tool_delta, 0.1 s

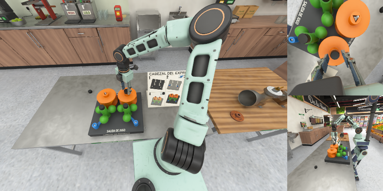R -127 528 456, -8 100 2, -76 -7 65, 52. Base. Camera 671, 0 80 61, 100 0 0

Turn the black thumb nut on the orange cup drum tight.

R501501501506499468500
